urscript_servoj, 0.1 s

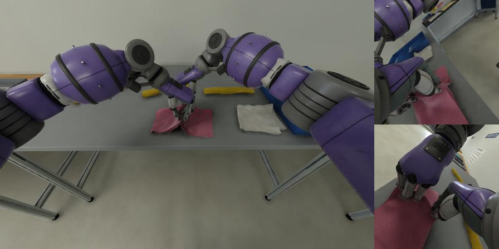R joints 115 15 -75 52 108 -74 -57, 621 9 923, 0 3 -100, 1 100 3, 0, tips 15 35 125, 21 51 126, 3 49 126, -13 47 122. L joints 110 32 -74 88 103 -69 -39, 528 16 922, 0 -2 -100, 1 100 -2, 1, tips 13 -36 125, 21 -52 126, 4 -51 126, -13 -48 122. Torso joints 358. Base. Head 0 46. Camera 188 0 1238, 70 0 -72, 0 -100 0
servoj([2.0004, 0.2602, -1.3125, 0.9130, 1.8931, -1.2847, -0.9917]) # right
rq_move(255) # right
set_thumb([0.015, 0.035, 0.125]) # right
set_index([0.021, 0.051, 0.126]) # right
set_middle([0.003, 0.049, 0.126]) # right
set_ring([-0.013, 0.047, 0.122]) # right
servoj([1.9255, 0.5669, -1.2980, 1.5435, 1.8052, -1.2024, -0.6787]) # left
rq_move(253) # left
set_thumb([0.013, -0.036, 0.125]) # left
set_index([0.021, -0.052, 0.126]) # left
set_middle([0.004, -0.051, 0.126]) # left
set_ring([-0.013, -0.048, 0.122]) # left
set_torso([0.358])
set_base([0.000, 0.000, 0.0000])
set_head([0.0000, 0.8003])

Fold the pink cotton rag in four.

servoj([2.0447, 0.2524, -1.3339, 0.9098, 1.9258, -1.2959, -0.9723]) # right
set_thumb([0.016, 0.049, 0.121]) # right
set_index([0.020, 0.043, 0.123]) # right
set_middle([0.004, 0.045, 0.124]) # right
servoj([1.9532, 0.5738, -1.2798, 1.5480, 1.8250, -1.2354, -0.6651]) # left
rq_move(255) # left
set_thumb([0.016, -0.048, 0.121]) # left
set_index([0.021, -0.045, 0.123]) # left
set_middle([0.004, -0.047, 0.124]) # left
set_base([0.000, 0.000, 0.0001])
set_head([0.0000, 0.7979])
